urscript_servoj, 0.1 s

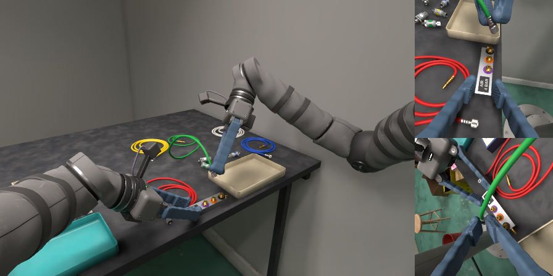R joints 21 39 0 103 136 -135 47, 470 -280 100, 1 65 -76, 52 -65 -55, 6. L joints 71 5 -98 61 -60 59 -99, 499 -201 24, -30 -75 -59, -93 38 0, 27. Camera 234 183 396, 46 -80 -39, -86 -50 1
servoj([0.3625, 0.6785, -0.0058, 1.7991, 2.3661, -2.3638, 0.8185]) # right
rq_move(243) # right
servoj([1.2474, 0.0847, -1.7156, 1.0640, -1.0537, 1.0220, -1.7201]) # left
rq_move(200) # left

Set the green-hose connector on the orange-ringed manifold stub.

servoj([0.3191, 0.6406, 0.0356, 1.8827, 2.3064, -2.4066, 0.6901]) # right
rq_move(245) # right
servoj([1.2482, 0.0846, -1.7163, 1.0645, -1.0544, 1.0212, -1.7185]) # left
rq_move(255) # left
